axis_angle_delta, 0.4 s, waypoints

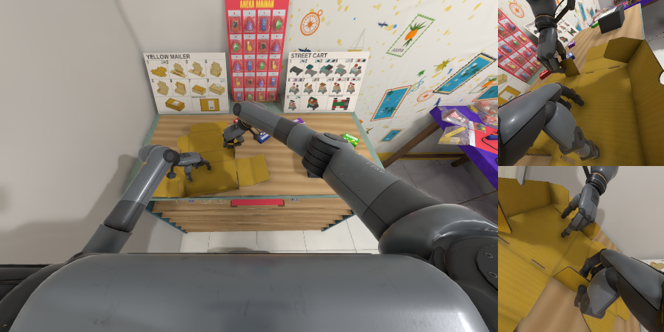R 625 75 45, 9 0 -100, -10 99 -1, 0, tips 17 38 107, 24 53 109, 6 44 73, -13 40 65. L 491 223 26, -10 -9 -99, -70 72 0, 54, tips 18 3 123, 28 -91 125, 6 -44 72, -13 -41 64. Base. Head 0 58. Camera 114 -2 676, 53 0 -85, 0 -100 0

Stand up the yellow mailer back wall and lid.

right position: -0.1 0.1 0.2; rotation: -0.05 -1.00 -0.08 2.5; thumb: 0.3 1.9 -1.1; index: -0.2 -1.9 -1.4; middle: 0.0 0.0 -0.4; ring: 0.0 0.0 -0.4
left position: -0.3 0.3 -1.9; rotation: -0.64 0.73 -0.24 0.6; gripper: 3.9; thumb: -0.1 -0.5 0.1; index: 0.0 0.0 0.1; middle: 0.0 0.0 0.0; ring: 0.0 0.0 0.0
base: 0.0 0.0 0.0
